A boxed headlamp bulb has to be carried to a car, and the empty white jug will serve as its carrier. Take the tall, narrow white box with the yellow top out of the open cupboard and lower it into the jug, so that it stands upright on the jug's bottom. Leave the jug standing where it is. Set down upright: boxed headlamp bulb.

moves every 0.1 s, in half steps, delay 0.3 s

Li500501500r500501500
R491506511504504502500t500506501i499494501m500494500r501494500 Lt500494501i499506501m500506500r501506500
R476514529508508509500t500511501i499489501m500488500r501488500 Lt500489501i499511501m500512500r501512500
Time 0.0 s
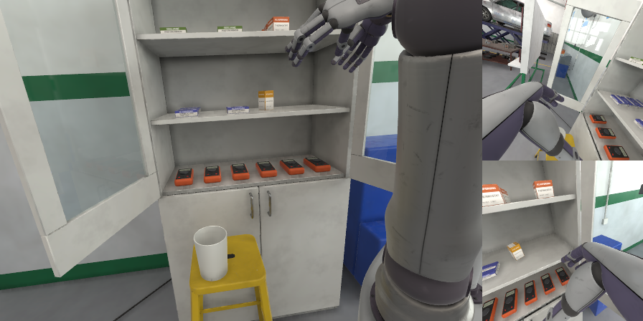C516 R585480444445575538558501582105t516488636i528615637m506616638r482616634 L546480386475562574595500533105t517512636i528385637m505384638r482384634

R460524544515512514500t500508501i499489500 Lt500489501i499513500m500512500r501512500
R452530557521516520500t500505500i500496500m500495500r500496500 Lt500489500i499511500m500512500r501511500
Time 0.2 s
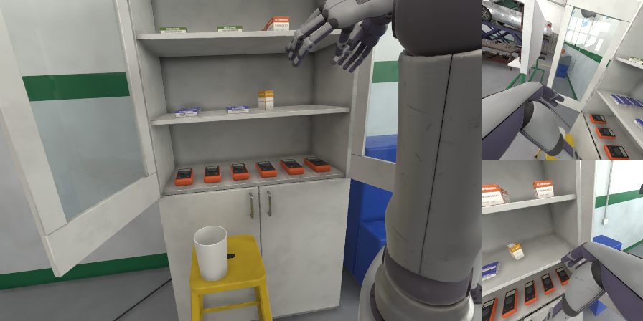C516 R585480444445574539558501581105t516488636i528615637m505616638r482616634 L546480386475562574595500533105t517512636i528386637m506384638r482384634

R443536566524520520500t500501500i500502500r500498500 Lt500494501i500502500m500501500r500505500
R441536570525520522500t500509501i500497501m500498500 Lt500481500i499508501m500505500r500504500
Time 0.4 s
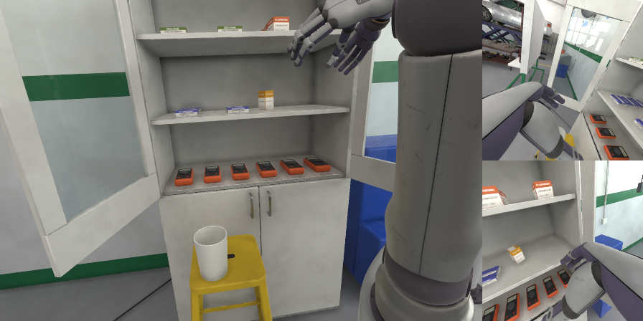C516 R581482448444570544561500579095t517496637i528607639m505608638r483608634 L546480386475562574595500533095t517504637i528393638m506392638r483392634

R440536568525520522500t500502500i500498500m500498500 Lt500499500i500501500m500501500
R440538568523520523500t500507501i500496500 Lt500488500i499508500m500506500
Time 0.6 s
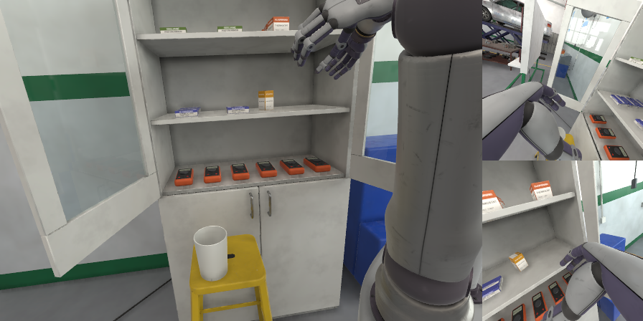C516 R574486457442560556568498573090t517498637i527605638m505605638r483605634 L546480386475562574595500533081t517497637i527400638m505399638r484399634

R439538571523520523500t500515500i500492500m500495500 Lt500507499i500498499m500501500
R442538574524520520500t500499500i500501500m500499500
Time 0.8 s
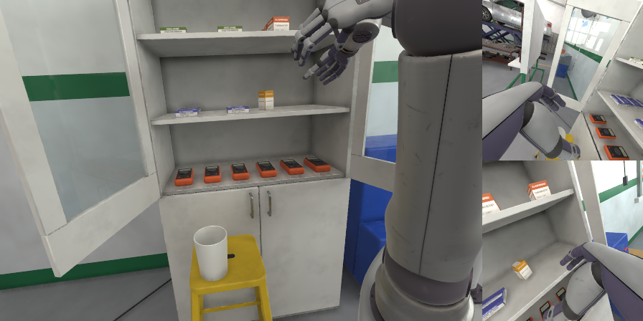C516 R569489463442552563572497569086t517501637i527604639m506604638r483604634 L546480386475562574595500533073t517490638i527402639m506399638r484400634

R451534580520516518500t500494499m500501500
R465530590513512513500
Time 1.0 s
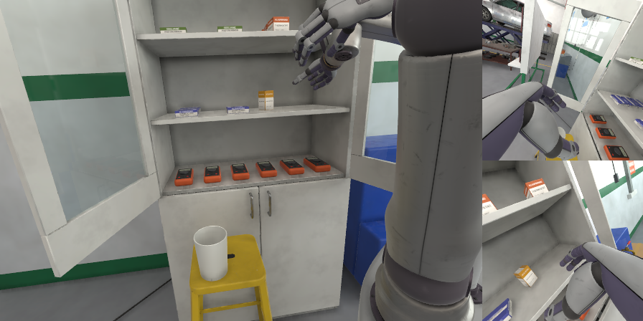C516 R562493471443541571578498563083t517503638i527602639m505603638r483604634 L546480386475562574595500533069t517489638i527405638m505402638r484401634

R483526595507508507500
R493524599 Lt500501500
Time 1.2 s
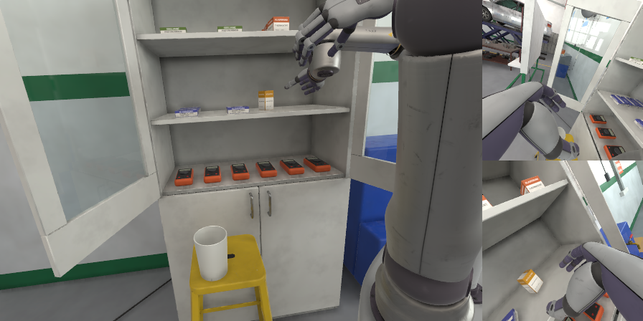C516 R556496480446531578582499557075t517508638i527600639m506601638r483604634 L546480386475562574595500533075t517493637i527402638m505402638r484401634

R500520599501500502500
R499522600
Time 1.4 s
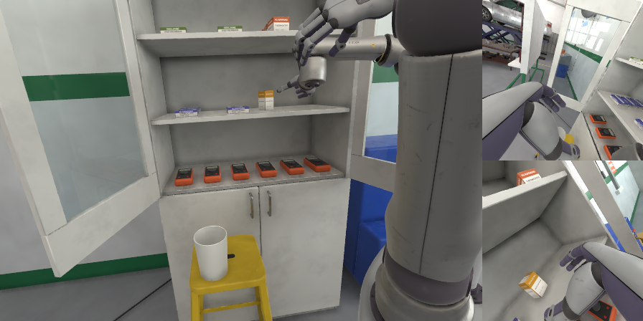C516 R553499490448526582584500554085t517501637i527603639m506603638r483604634 L546480386475562574595500533077t517495637i527402638m506401638r484401634

R493520595
R481520586
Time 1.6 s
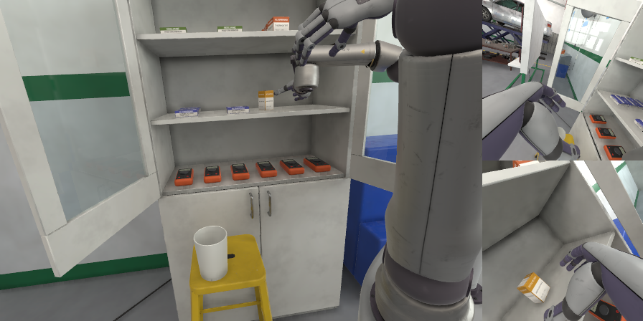C516 R553502501449525582585500553086t516500637i527603639m506603638r483604634 L546480386475562574595500533077t516495637i527402638m506401638r484401634

R477516569
R476514550
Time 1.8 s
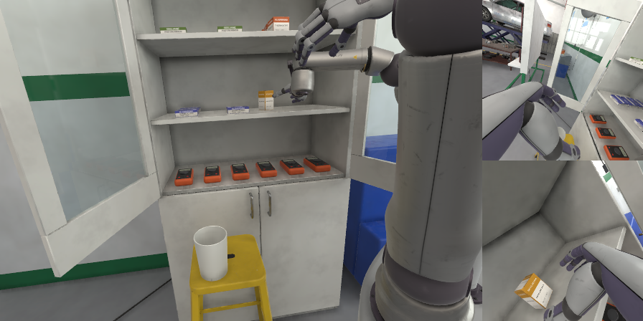C516 R552504512449524582585500553086t516500637i527603639m506603638r483604634 L546480386475562574595500533077t516496637i527402638m505401638r484401634

R482508530
hold
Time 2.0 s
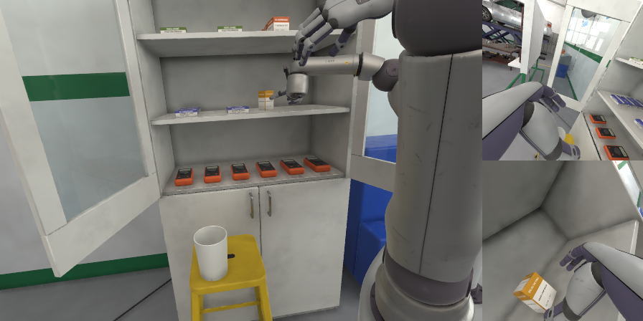C516 R550506521449524582585500553086t517500637i527603639m506603638r483604634 L546480386475562574595500533077t516496637i527402638m506401638r484401634

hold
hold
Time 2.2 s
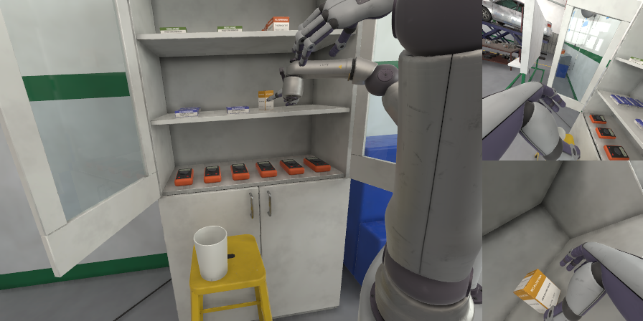C516 R547508526449524582585500553086t516500637i527603639m505603638r483604634 L546480386475562574595500533077t516496637i527402638m505401638r484401634

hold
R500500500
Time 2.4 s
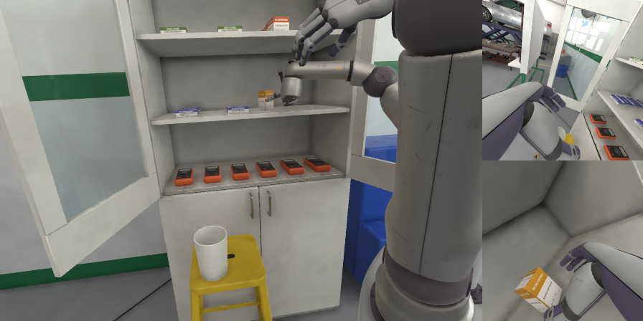C516 R547508526449524582585500553086t516500637i527603639m505603638r483604634 L546480386475562574595500533077t516496637i527402638m505401638r484401634

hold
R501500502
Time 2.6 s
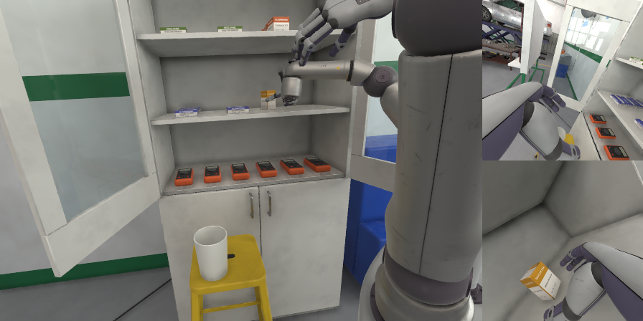C516 R547508526449524582585500553086t516500637i527603639m505603638r483604634 L546480386475562574595500533077t516496637i527402638m505401638r484401634

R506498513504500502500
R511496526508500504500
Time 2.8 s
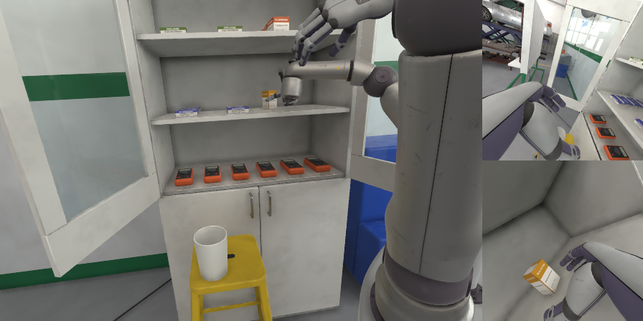C516 R547508526449524582585500553086t516500637i527603639m505603638r483604634 L546480386475562574595500533077t516496637i527402638m506401638r484401634

R516494537509500506500
R519492542512500506500
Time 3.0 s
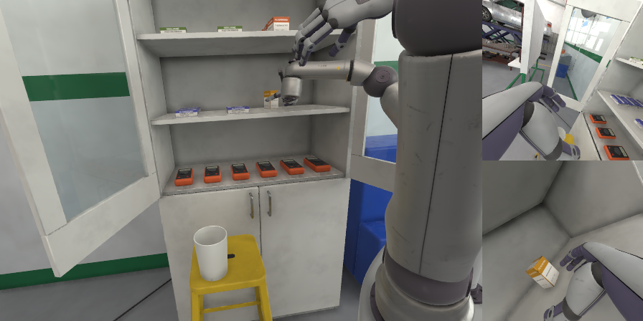C516 R547508527448524582585500553086t516500637i527603639m506603638r483604634 L546480386475562574595500533077t516496637i527402638m506401638r484401634

R520494540512500506500
R515496529508500504500
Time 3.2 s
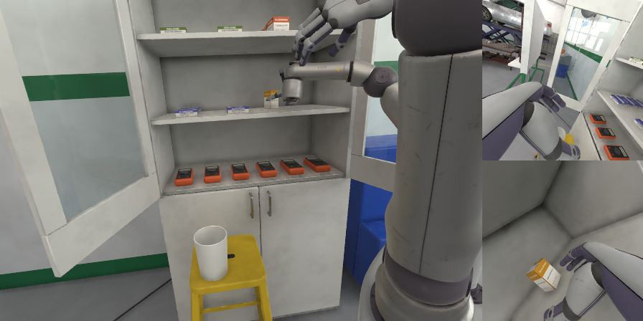C516 R548507530448520583585500553086t516500637i527603639m506603638r483604634 L546480386475562574595500533077t516496637i527402638m505401638r484401634

R507498514504500502500
R502498503
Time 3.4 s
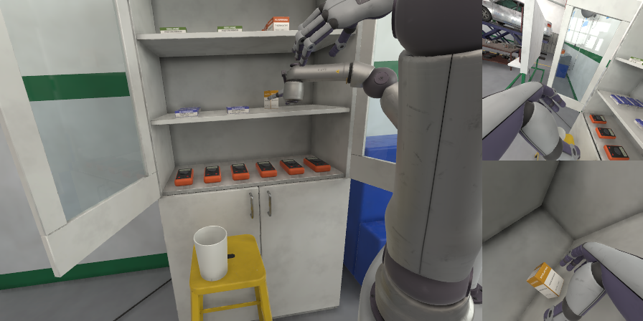C516 R551506535448515584585500553086t517500637i527603639m506603638r483604634 L546480386475562574595500533077t516496637i527402638m505401638r484401634

hold
hold
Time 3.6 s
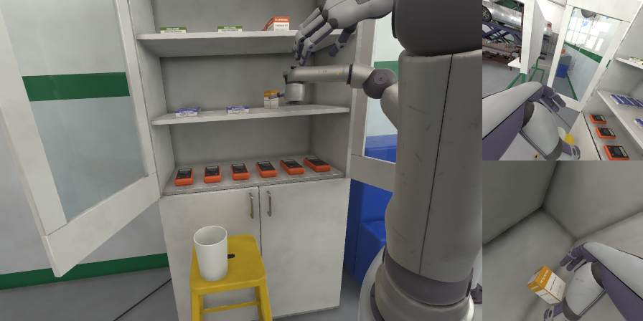C516 R552505538447512584585500553086t517500637i527603639m506603638r483604634 L546480386475562574595500533077t516496637i527402638m506401638r484401634

R509500513501500502500t500502500m500498500r500498500
R516500527504500502500t500505500i500497500m500495500r500495500
R521500541505500504500
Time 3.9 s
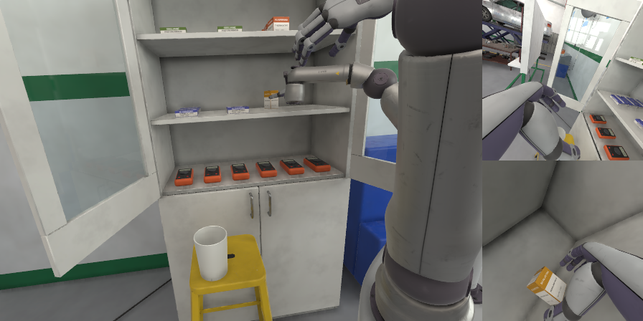C516 R552505538447512584585500553086t517500637i527603639m505603638r483604634 L546480386475562574595500533077t516496637i527402638m505401638r484401634

R516500547505500504500t500505500m500495500r500495500
R500504553504500502500i500498500r500496500
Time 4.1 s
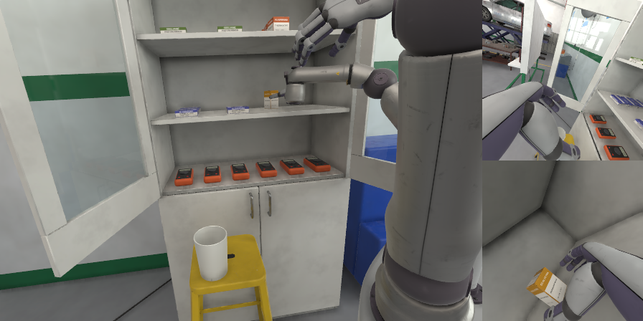C516 R554505540447511584585500553085t517501637i527603639m506603638r484603634 L546480386475562574595500533077t516496637i527402638m506401638r484401634

R480506548i500497500
R473508543m500499500
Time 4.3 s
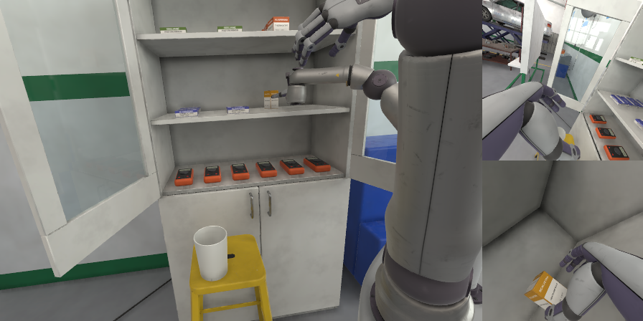C516 R556505545447508585585500553079t517504637i527601639m505599638r484600634 L546480386475562574595500533077t516496637i527402638m506401638r484401634

R477504538
R479502534i500502500
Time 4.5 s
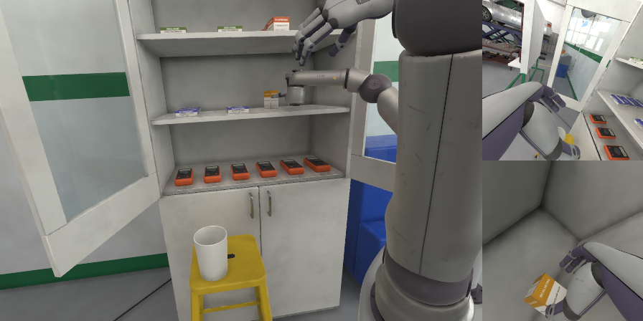C516 R555506550447507585585500553076t517506637i527600639m505597638r484597634 L546480386475562574595500533077t516496637i527402638m505401638r484401634

R480500531t500505500i500500499m500498500
R480500528t499500500m500499500
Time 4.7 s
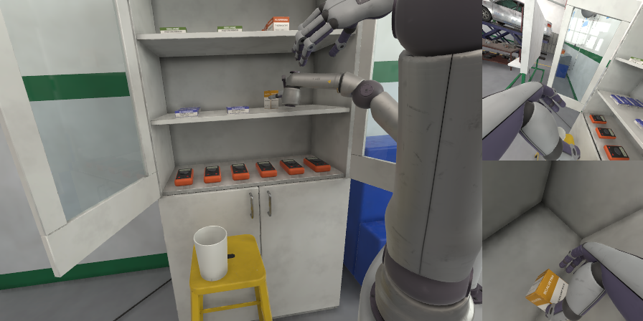C516 R552506555447507585585500553074t517507637i527598639m506597638r484597634 L546480386475562574595500533077t516496637i527402638m506401638r484401634

R484500523t500499500i500497500
R492500513m500501500
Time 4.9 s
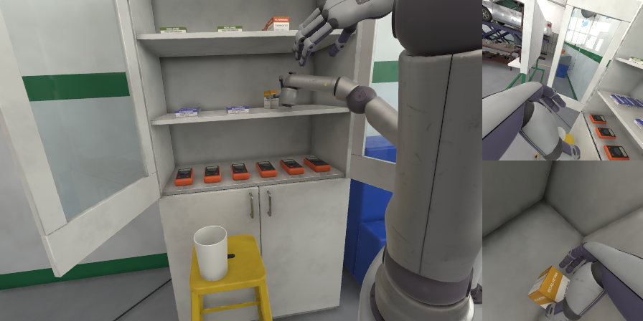C516 R550506558447507585585500553074t517507637i527599639m505597638r484597634 L546480386475562574595500533077t516496637i527402638m506401638r484401634

hold
Ri500499500
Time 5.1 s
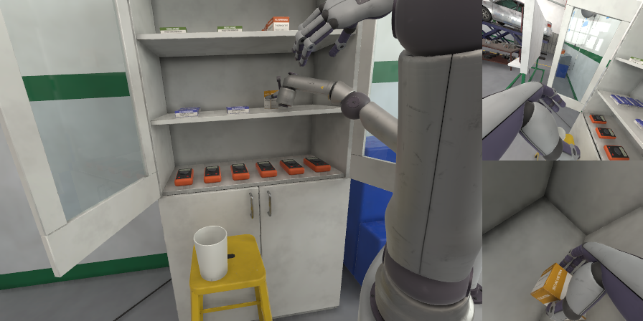C516 R548506561447507585585500553072t516509637i527598638m505596638r484597634 L546480386475562574595500533077t516496637i527402638m505401638r484401634

hold
R498500501t500502500i500499500m500497500r500497500
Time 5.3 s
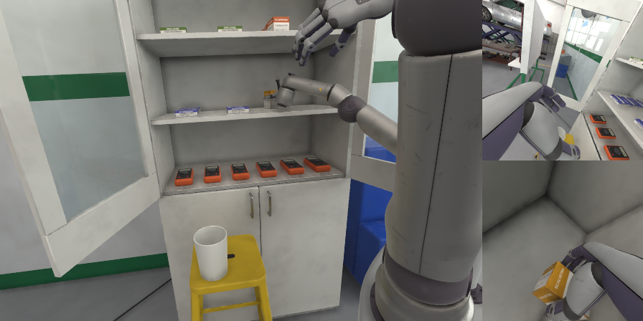C516 R547506562447507585585500553073t516507637i527596638m505596638r484597634 L546480386475562574595500533077t516496637i527402638m506401638r484401634

Rt500505500i500496500m500495500r500495500
R498500504499500503500m500495500
Rt500504500i500496500m500495500r500495500
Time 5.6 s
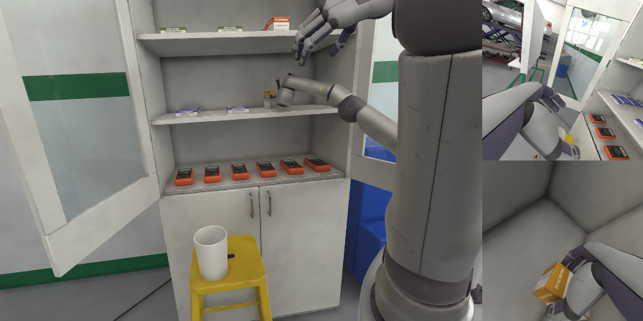C516 R547506562447507585585500553073t516507637i527596638m505596638r484597634 L546480386475562574595500533077t516496637i527402638m506401638r484401634

R500500500500500500500t500504500i500496500m500495500r500495500
Rt500504500i500496500m500495500r500495500
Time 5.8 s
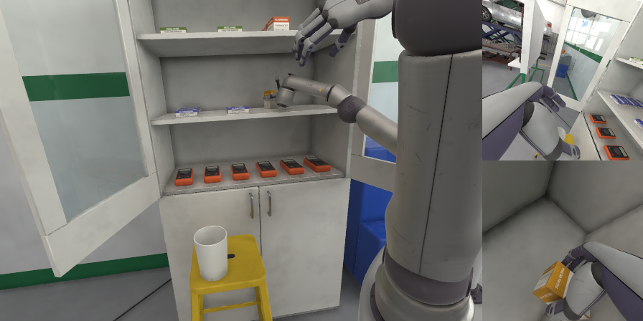C516 R547506563447507585585500553070t517508637i526595638m506594638r484594634 L546480386475562574595500533077t516496637i527402638m506401638r484401634

Rt500504500i500496500m500495500r500495500
Rt500504500i500495500m500495500r500495500 Lm500497500r500497500
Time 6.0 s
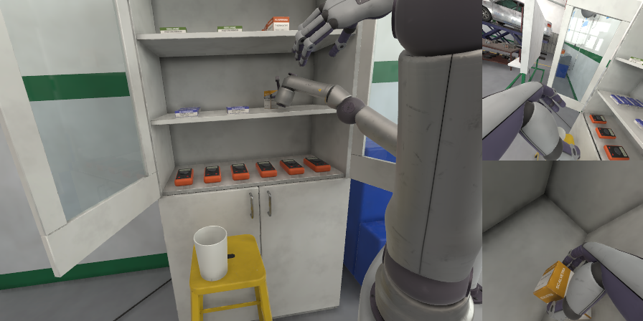C516 R547506563447507585585501553064t517511637i526592638m506591638r485592634 L546480386475562574595500533077t516496637i527402638m506401638r484401634

Rt500504500i500495500m500495500r500495500 Lm500484499r499489499
Rt500499500i499495500m500498500r500495500 Lm500484499r499484498
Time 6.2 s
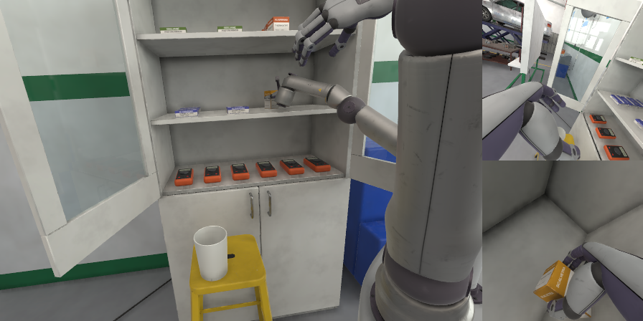C516 R547506563447507584585501553059t517513637i526590638m506588638r485588634 L546480386475562574595500533077t516496637i527402638m505401638r484401634

Ri499494500m500500499r500499500 Lm500484498r499484497
Ri499494500 Lm500484497r499484496
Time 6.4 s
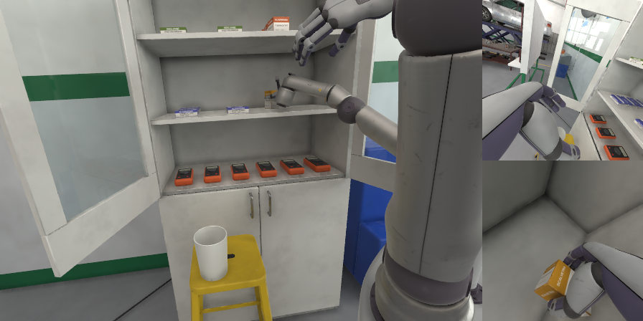C516 R547506563447507584585501553055t517515637i526587638m506585638r485585634 L546480386475562574595500533078t516496637i527402638m506401638r484400634

Rt500501500i500499500m500499500r500499500 Lm500484496r499485495
Rt500508499i500498499m500497500 Lm500484495r499485494
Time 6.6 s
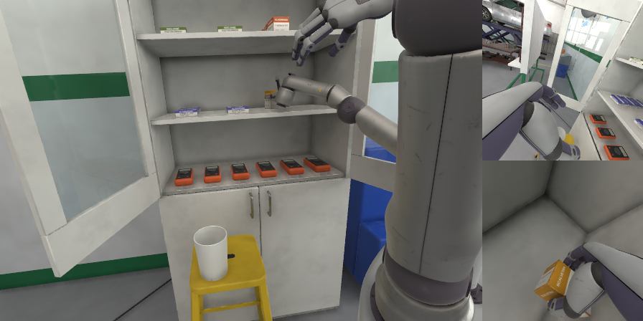C516 R547506563447507585585500553053t517515637i525584638m505584638r485583634 L546480386475562574595500533084t516496637i527402638m505389637r483391633

Rt501513499i500495499m500496500 Lm500484494r499485493
Rt501516498i499492498m500496499r500497499 Lm500485493r499486492
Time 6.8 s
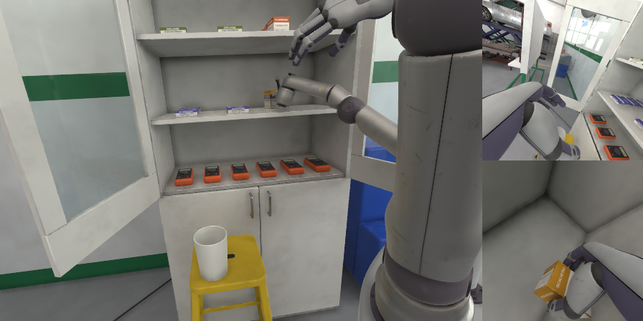C516 R547506563447507585585500553053t517513637i525582638m506584637r485583634 L546480386475562574595500533088t516496637i527402638m505381636r482382631

Rt500514499 Lm500487494r499486491
Rt500514499i499491499m500495499 Lm500490495r499489493
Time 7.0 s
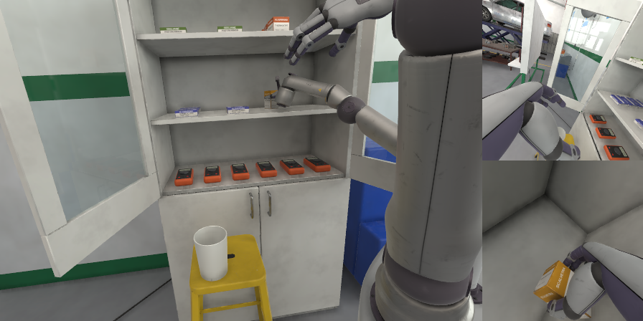C516 R547506563447507584585501553053t517513637i525582638m506583638r485582634 L546480386475562574595500533093t516496637i527402638m506370633r481372628

Lm500493497
Lm500494498r499495497
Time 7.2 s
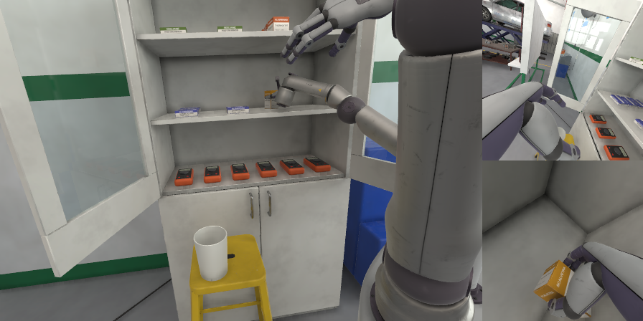C516 R547506563447507584585501553050t517515637i525582638m505582638r485582634 L546480386475562574595500533098t516496637i527402638m505361629r480363623

Lm500495498r500495497
R502492496 L493504500m500495498
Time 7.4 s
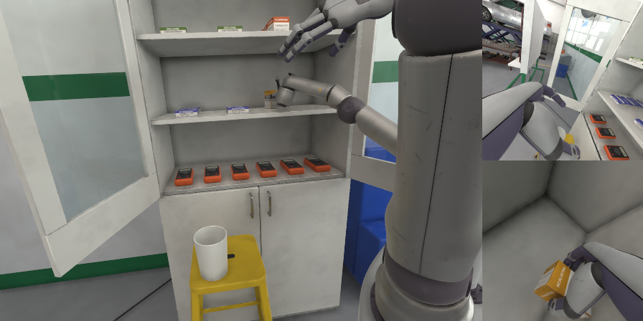C516 R547506563447507585585500553050t517516637i525581638m505582638r485582634 L546480386475562574595500533101t516496637i527402638m505354626r479355618

R506482491 L483508500496500498500m500495497r500496497
R510474483 L473512499493500497500m500495497r500496497
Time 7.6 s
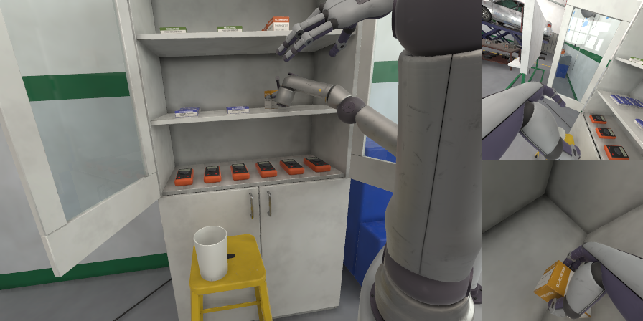C516 R547506563447507585585500553049t517515637i525581638m505582638r485582634 L546480386475562574595500533104t517496637i527402638m506350624r479352616

R514472478 L466516499492500498500m500495497r500496497
R516470467 L458522499491500497500m500496497r500496497
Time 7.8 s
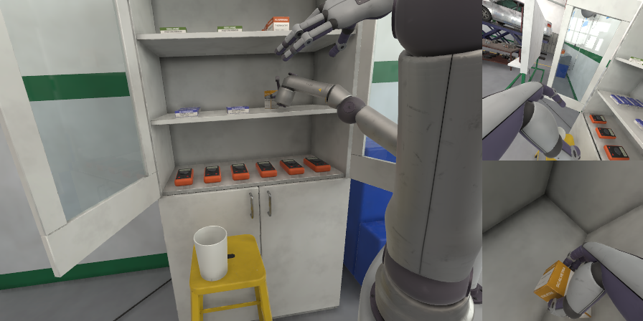C516 R547506563447507585585500553049t517515637i525581638m506582638r485581634 L546480386475562574595500533105t517496637i527402638m506347623r479349614

R519468453500498500500 L451526500488500496500m500496497r500496497
R510472437 L444528500488500496500m500496497r500496496
